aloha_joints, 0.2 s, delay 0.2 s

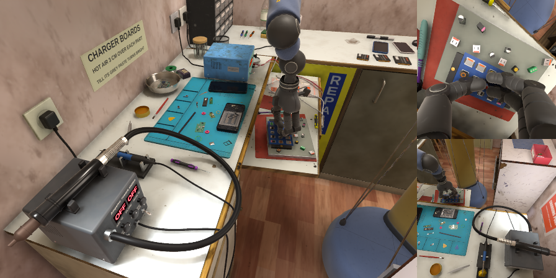R joints 74 61 -114 120 -60 -22 56, 485 -364 793, -5 2 -100, 5 100 2, 0, tips 0 -13 158, 15 9 160, -15 11 160. Torso joints 852. Base. Camera 943 228 1382, -21 -72 -66, -95 31 -4
[1.283, 1.073, -1.982, 2.087, -1.050, -0.391, 0.977, 0.00, 0.000, -0.013, 0.158, 0.015, 0.009, 0.160, -0.015, 0.011, 0.160, 0.852, 0.000, 0.000, 0.000]

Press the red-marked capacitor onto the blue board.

[1.274, 1.072, -1.978, 2.081, -1.044, -0.390, 1.006, 0.00, 0.000, -0.011, 0.158, 0.015, 0.009, 0.160, -0.015, 0.008, 0.159, 0.852, 0.000, 0.000, 0.000]
